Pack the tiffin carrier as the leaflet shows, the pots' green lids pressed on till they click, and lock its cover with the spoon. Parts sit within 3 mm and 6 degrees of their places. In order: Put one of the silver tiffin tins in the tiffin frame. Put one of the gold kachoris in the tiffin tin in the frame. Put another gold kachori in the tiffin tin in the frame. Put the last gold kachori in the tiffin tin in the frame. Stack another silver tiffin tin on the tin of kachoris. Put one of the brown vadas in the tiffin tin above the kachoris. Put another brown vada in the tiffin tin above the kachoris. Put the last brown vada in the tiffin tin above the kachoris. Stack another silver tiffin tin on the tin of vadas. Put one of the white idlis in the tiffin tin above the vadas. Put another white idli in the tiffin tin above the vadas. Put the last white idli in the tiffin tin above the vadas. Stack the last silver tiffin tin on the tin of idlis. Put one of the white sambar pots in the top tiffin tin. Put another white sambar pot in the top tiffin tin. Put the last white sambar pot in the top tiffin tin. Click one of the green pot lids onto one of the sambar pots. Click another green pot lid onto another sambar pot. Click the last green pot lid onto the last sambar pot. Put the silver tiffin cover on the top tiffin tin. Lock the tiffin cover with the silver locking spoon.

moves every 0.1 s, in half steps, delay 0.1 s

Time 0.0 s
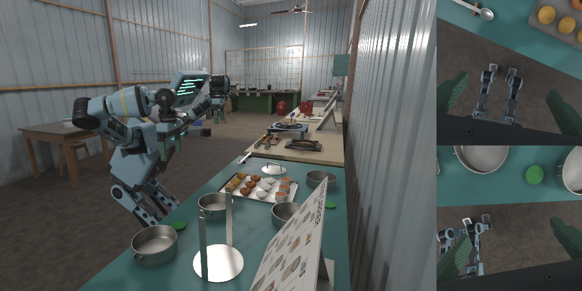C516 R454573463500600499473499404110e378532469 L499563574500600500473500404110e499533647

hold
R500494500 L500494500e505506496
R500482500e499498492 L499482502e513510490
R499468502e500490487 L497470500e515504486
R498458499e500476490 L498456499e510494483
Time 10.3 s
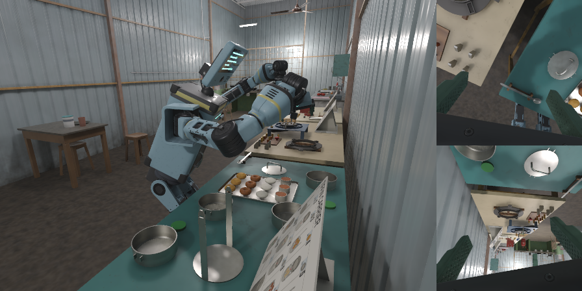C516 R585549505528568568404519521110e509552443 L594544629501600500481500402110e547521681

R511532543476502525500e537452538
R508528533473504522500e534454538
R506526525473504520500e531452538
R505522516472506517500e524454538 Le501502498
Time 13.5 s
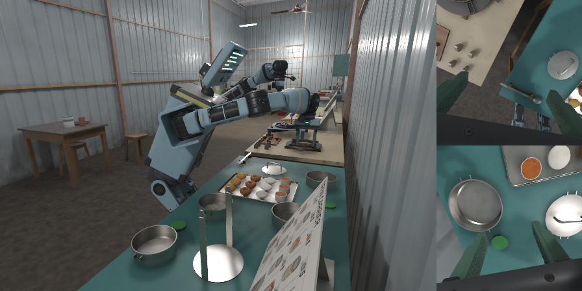C516 R606590530499600500410499543062e540532491 L594544629501600500481500402110e546521681

R520596523e514554531
R514594515e509550522
R507574508e505536514
R503550502
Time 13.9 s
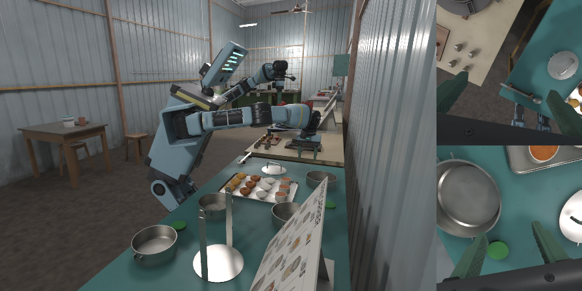C516 R611611535499600500410499543062e544544499 L594544629501600500481500402110e546521681

R502524501
hold
hold
hold
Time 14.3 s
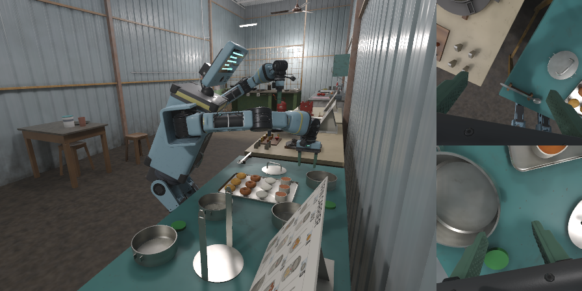C516 R611618535500600500410500543062e544548500 L594544629501600500481500402110e546521681

hold
R494500481501500498466
R487502460
R484508448
R481520451
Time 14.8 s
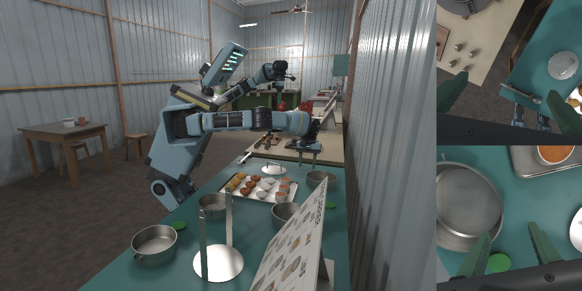C516 R610618531501600500410501543045e543547495 L594544629501600500481500402110e546521681

R488536469
R495546486
R500544497
R501536498
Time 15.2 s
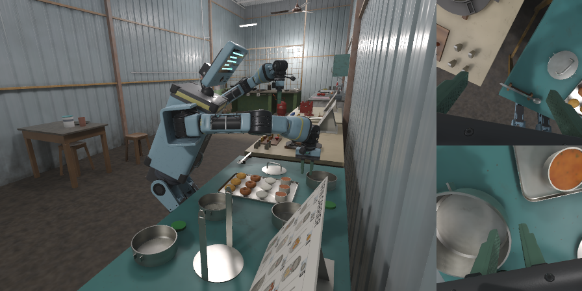C516 R607624524500600500410500543028e541550488 L594544629501600500481500402110e546521681

R500520500
hold
hold
R500500500500498500472
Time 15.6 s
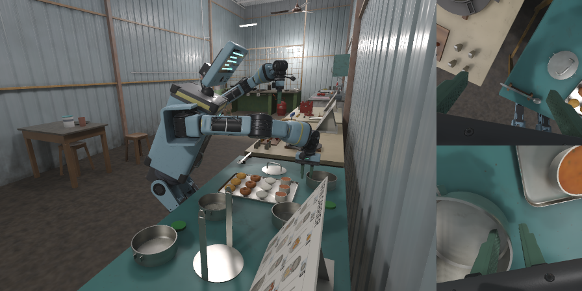C516 R607630523500600500410500543028e542553488 L594544629501600500481500402110e546521681

hold
R500500500
hold
R500496500
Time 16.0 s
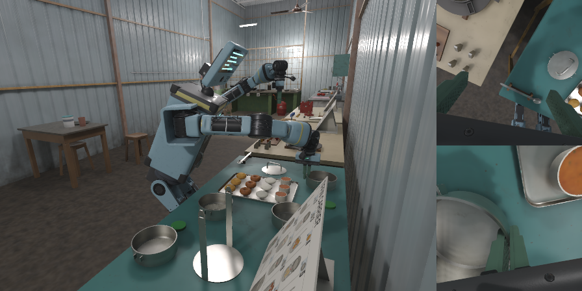C516 R607630523500600500409500542004e542553488 L594544629501600500481500402110e546521681

R500482500e500482500
R500462500
R500440500
R500424500
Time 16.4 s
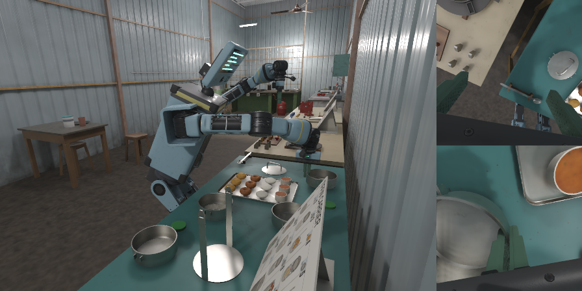C516 R607626523500600500409500542004e542550488 L594544629501600500481500402110e546521681

R500418500
R498424499
R500440500e494464501
R500458500
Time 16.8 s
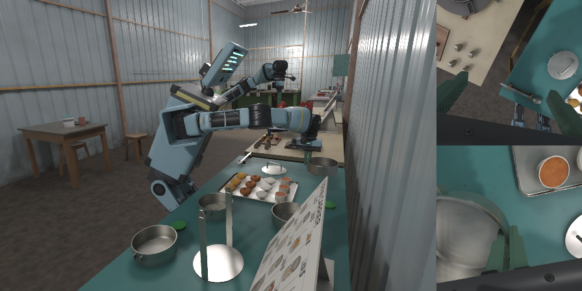C516 R607609523500600500409500542004e540542486 L594544629501600500481500402110e546521681

R500478500
hold
hold
hold
B500500497
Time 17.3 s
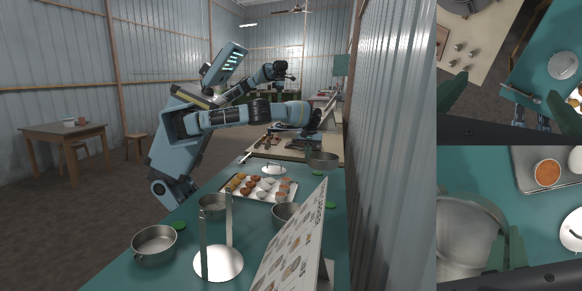C516 R607603523500600500409500542004e540538487 L594544629501600500481500402110e546521681

B500500487
B500500472
B500501458
B500501446
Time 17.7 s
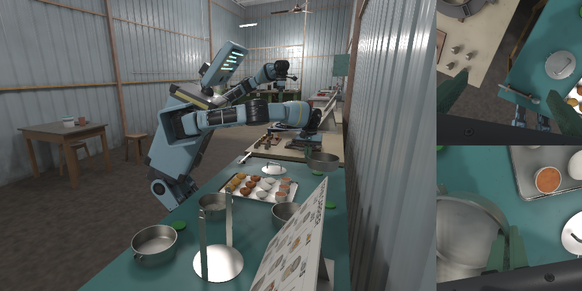C516 R605603518500600500411500546004e536538483 L596544623501600500477500403110e551521678

B500501437
B500501431
B501501429
B501501429
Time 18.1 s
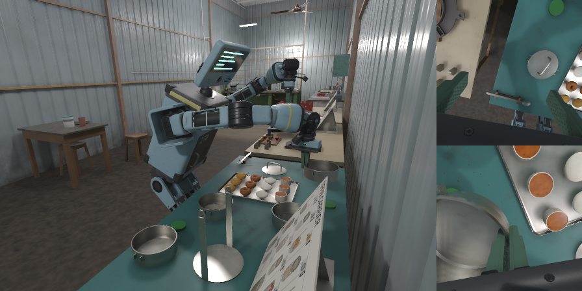C516 R591603492500600500421500561004e517538471 L602544597501600500460500409110e568521659

B500501432
B500500439
B500500448
B500501460
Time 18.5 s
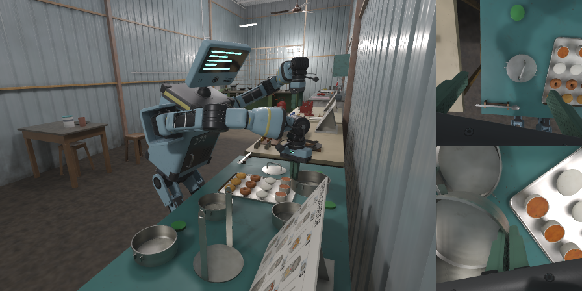C516 R571603466500600500435500576004e495538461 L604544567500600500442500419110e583521635

B500501473
B500500488
hold
hold
